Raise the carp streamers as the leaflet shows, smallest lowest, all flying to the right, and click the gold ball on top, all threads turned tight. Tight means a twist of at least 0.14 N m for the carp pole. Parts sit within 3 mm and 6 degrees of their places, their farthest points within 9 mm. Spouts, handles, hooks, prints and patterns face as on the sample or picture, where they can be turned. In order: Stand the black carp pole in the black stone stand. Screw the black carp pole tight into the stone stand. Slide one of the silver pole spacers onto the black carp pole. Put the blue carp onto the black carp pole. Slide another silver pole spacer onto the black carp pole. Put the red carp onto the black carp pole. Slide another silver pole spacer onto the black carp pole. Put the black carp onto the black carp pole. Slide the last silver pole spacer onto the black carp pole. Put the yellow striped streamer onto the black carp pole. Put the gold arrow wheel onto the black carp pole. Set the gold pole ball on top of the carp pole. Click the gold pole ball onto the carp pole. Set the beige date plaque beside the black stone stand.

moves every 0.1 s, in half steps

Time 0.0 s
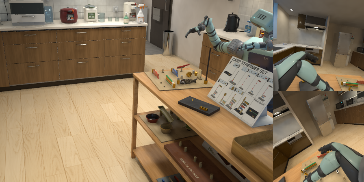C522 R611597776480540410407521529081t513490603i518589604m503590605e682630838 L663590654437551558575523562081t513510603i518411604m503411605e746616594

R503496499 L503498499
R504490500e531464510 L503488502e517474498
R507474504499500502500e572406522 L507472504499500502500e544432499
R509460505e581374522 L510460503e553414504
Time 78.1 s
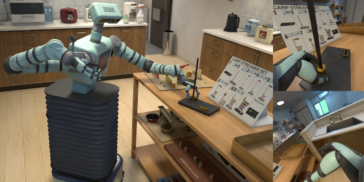C522 R464590534585539535529521406081t513490603i518589604m503590605e359599571 L594666644504581442400499491030t514482605i520440606m506439605e528645729

L492494498499388497500t500500499i500499500
L495494497499402497500t499501500
L493496496501418498500t499501500
L492498498502448501500
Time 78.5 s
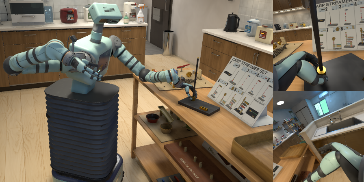C522 R464590534585540535529521407081t513490603i518589604m503590605e359599571 L594666644546580460435499424031t514483605i520439606m506439605e522654706

Lt499500500
hold
hold
Lt500498500i500503500m500501500
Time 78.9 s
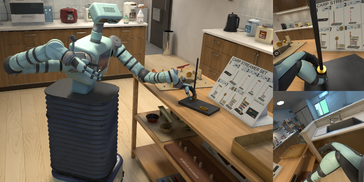C522 R464590535585540535529521406081t513490603i518589604m503590605e359599571 L594666644547580463439500421031t513483605i520439606m506439605e520654702

Lt500495500i500506500m500505500
Lt500495500i500507500
Lt500495500i500507500m500505500
Lt500501500i500507500m500505500
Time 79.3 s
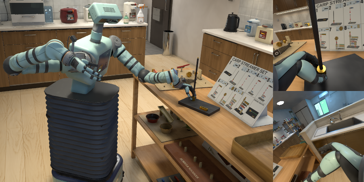C522 R464590534585539535529521407081t513490603i518589604m503590605e359599571 L594666644547580463438500421022t513479605i520445606m506444605e520654702

Lt500501500i500501499m500505500
Lt500493498i499505498m500501499
Lt501485496i498507497m499503498
Lt502479494i498510497m499506497
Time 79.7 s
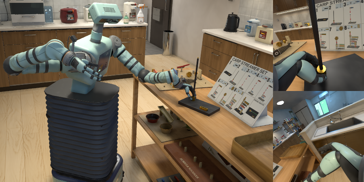C522 R464590534585540535529521407081t513490603i518589604m503590605e359599571 L594666644547580463438500421020t513479604i520446606m506445605e520654702

L501496503500524500500e515496538
L503496506500554500500t502482495i498511497m500507497
L504498509500580500500
L507500508500600500500e535460622
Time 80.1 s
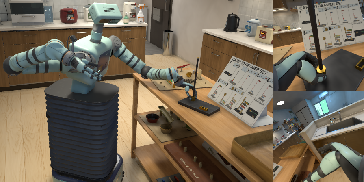C522 R464590534585539535529521407081t513490603i518589604m503590605e359599571 L594666644531581449414500448019t513477604i520446606m505446604e525652717

L506500506499608502500
L507498504499608502500
L508498502499604502500
L510496503499598502500
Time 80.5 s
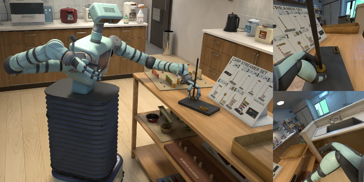C522 R464590534585540535529521406081t513490603i518589604m503590605e359599571 L594667644479581446406498534019t514477604i520445606m505445604e532639732

L509496500498590499500
L507494499497580498500t499484495
L503494499496560500500t499490497i499507498m500504499
L499494502497530501500t500498500i500501500m500501500
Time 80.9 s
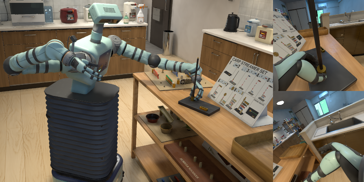C522 R464590534585540535529521407081t513490603i518589604m503590605e359599571 L595666644454580461435500576019t514478605i520446606m505446604e536631715

L500494504500498500500t501500500i500499500m500498500
L498494508501462498500t500501500i500498500m500498500
L492496510501436498500t500501500i500498500m500497500
L489498508500420500500t500501499i500497500m500497500
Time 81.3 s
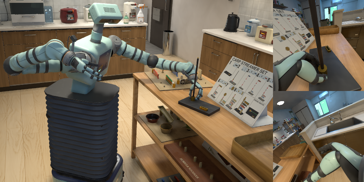C522 R464590535585540535529521407081t513490603i518589604m503590605e359599571 L595666645470582450414499550024t514480605i520443606m505443604e534635726

L486500501499412502500t500503499i499496499m500497500e478528556
L483498497497406501500t500502500m500499500e466562504
L488496498498394499500i500498500e464574457
L494496499499388497500i500498500
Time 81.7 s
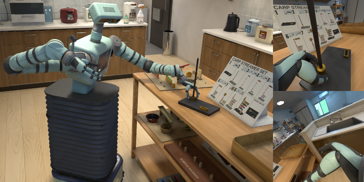C522 R464590534585540535529521407081t513490603i518589604m503590605e359599571 L594666644512581442402499479029t514482605i520439606m505441604e528645729

L494494499499388497500t498497500i500503500m500498501
L492494498501402498500t498494500i500506500
L493496496503420499500
L494498499503452499500t500499500i500506500
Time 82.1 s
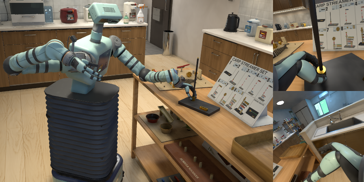C522 R464590534585540535529521407081t513490603i518589604m503590605e359599571 L594666644544580459433499426026t512480605i520444606m505439605e522653706

L496500503503488499500i500507500
L500500504502522501500t501495499i500503499m500502500e514496533
L502500505502548501500t501487497i499505498m500505499
L503500506499572502500t501484496i499506497m500507498
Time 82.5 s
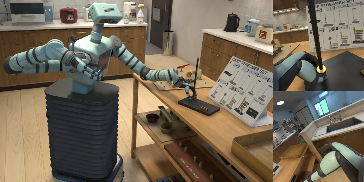C522 R464590534585540535529521407081t513490603i518589604m503590605e359599571 L594666644536580453420500440021t513478605i520445606m505442605e523653710

L505498507501590503500t501484495i499508497
L505498507501598503500t500483495i499509497m500504498e530448602
L508498507499598502500i498510497m499505498
L509496505497586501500
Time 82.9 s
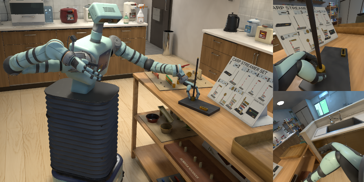C522 R464590535585539535529521407081t513490603i518589604m503590605e359599571 L594666644496581442400499506019t514476604i520444605m505443604e529643731

L507496504498570499500t500488497i498509498m500504499
L505494503498540499500t499495499i500503499m501501500
L502494505498510499500t498500500i501499500m501499501
L497494505500480500500t498500499i501498500m500497500
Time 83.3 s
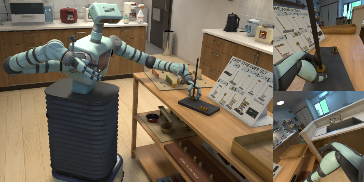C522 R464590534585539535529521407081t513490603i518589604m503590605e359599571 L594666644484581443404500527022t515478605i520443606m506443604e532638732

L494496506500452500500t498501499i501498500m500497500
L492498502500428500500t499501500i500498500m500497500
L491496500500412500500t499502500i500498500
L492496498498402499500i500498500m500501500
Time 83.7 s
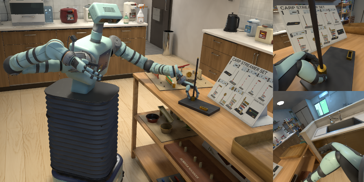C522 R464590535585540535529521406081t513490603i518589604m503590605e359599571 L594666645516581443404499471027t513480604i521441606m506440604e529645729

L493494496499402497500
L491496495501414498500m500501500
L491498495502430501500
L495498497502458501500
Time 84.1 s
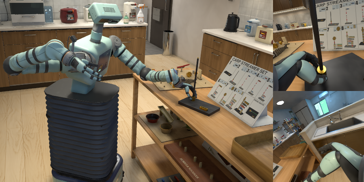C522 R464590534585540535529521407081t513490603i518589604m503590605e359599571 L594666644545580462436500423028t513481604i521440606m506441604e523652707

L496498500503484499500
Lt500501500i500499500m500499500
L499500502500500500500
L499498502
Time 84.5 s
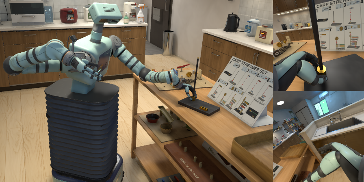C522 R464590534585540535529521406081t513490603i518589604m503590605e359599571 L594666644547580464439501421029t513481604i521439606m506440604e522652703

Li499500500
L497498501t500501500m500499501
L500500500t500498500i499503500m500500501
Lt500495500i500506500m500504501
Li500506500
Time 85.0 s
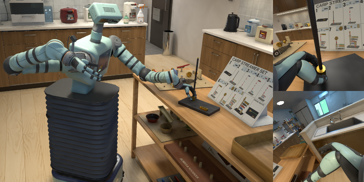C522 R464590534585540535529521407081t513490603i518589604m503590605e359599571 L594666644547581464439501421026t513480604i520442606m506441605e522652703

Lt500496500i500506500m500505500
Lt500501500i500506500m500505500
Lt500495499i499504499m500503499
Lt501480494i498509496m499508496
Lt503467487i497515494m499514493
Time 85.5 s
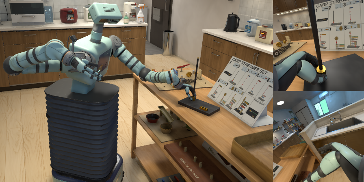C522 R464590534585540535529521407081t513490603i518589604m503590605e359599571 L594666644547581464438500421020t513478604i520447605m505445605e522652703

Lt504464483i497518493m499516492
L498496503500512500500m499517492
L500496504500526500500i498519492e515496543
L501496507498540499500
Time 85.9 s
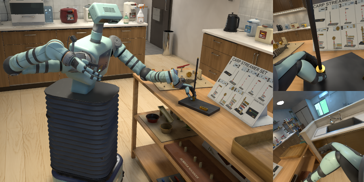C522 R464590534585539535529521407081t513490603i518589604m503590605e359599571 L594666644545581461434501425018t513476604i518446605m505445605e524651707

L501496507497548501500
L502496505499546502500
L500494504500538500500
L498494503500522500500t500465482i498518493m501515494
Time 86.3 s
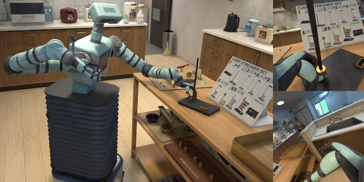C522 R464590534585540535529521407081t513490603i518589604m503590605e359599571 L594667644528581448412500453017t516477605i519447605m504447604e527649720

hold
hold
hold
Lt499471488i497514495m498513495
L498494503498502499500t499488497i499505499m499505499
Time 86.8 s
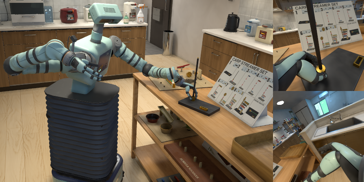C522 R464590534585540535529521407081t513490603i518589604m503590605e359599571 L594667644527581448411500455017t516476604i521448605m506446604e527649721

Lt500501500i500499500m501500500
Lt500501500i500499500m501499500
Lt500501500i500498500m501498500
Lt500501500i500498500m500498500
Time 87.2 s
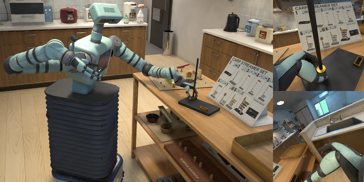C522 R464590534585540535529521407081t513490603i518589604m503590605e359599571 L594666644527581447410500456023t516480605i521445606m506444605e527649721

Lt500504499i500495499m500495499
Lt498505499i499494499m499493500
Lt497503500i499495500m499495501
Lm499499501
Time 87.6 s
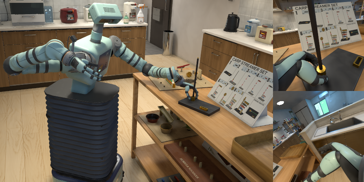C522 R464590534585540535529521407081t513490603i518589604m503590605e359599571 L594666644526580447410500456032t515483604i521440605m506438605e527649721

L499496502500498500500t498499500
L497496501500478500500e497502473
L496498500500454500500
L495498497500442500500
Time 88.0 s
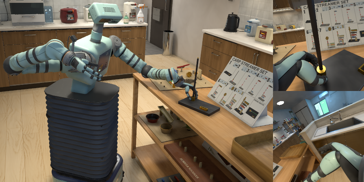C522 R464590534585540535529521406081t513490603i518589604m503590605e359599571 L594666644537581454423500437031t513483604i520438605m505439605e526650715

L495496497500442500500t500498500i500503500m500502500
L496496500501462498500t500495500i500505500m500505500
L497498501501486498500i500505500
Lt500496500i500505500m500505500
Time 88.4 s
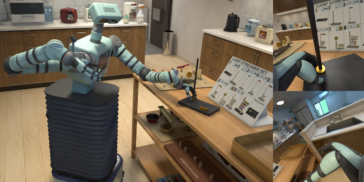C522 R464590534585540535529521407081t513490603i518589604m503590605e359599571 L594666644547580464439500421024t513479604i520443605m505443605e522652703

L498496503t500501500i500505500m500505500
Li500505500m500503500
Lt500499500i500502500m500501500
Lt501486497i499506498m500506497
Lt503472490i498512495m499512494
Lt504463483i497517492m499518491
Lt504465484
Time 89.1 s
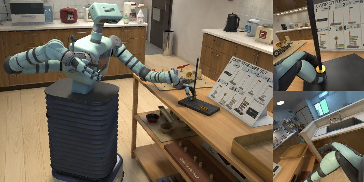C522 R464590534585540535529521407081t513490603i518589604m503590605e359599571 L594666644547581464438501421018t512477604i521447605m505446605e522652703

L500496504500512500500i496518493e511494522
L502496505500526500500t505466484m499518492
L502496505500540500500
L502496505498548499500
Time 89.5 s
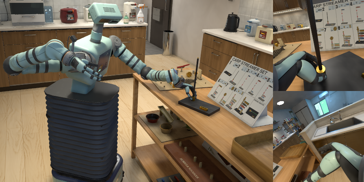C522 R464590534585539535529521407081t513490603i518589604m503590605e359599571 L594666644542581458429501430017t513477604i520448605m503447604e525651711

L500496504497546501500
L498496503499538502500t501464482m503514494e514482549
L497496501499522502500
hold
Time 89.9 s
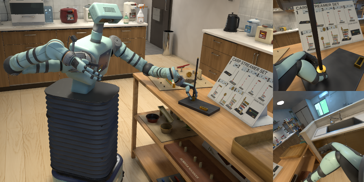C522 R464590534585540535529521407081t513490603i518589604m503590605e359599571 L595667644527581448411500455017t517478605i520448605m505448604e527648721

hold
L496494503498502499500t498465483
hold
hold
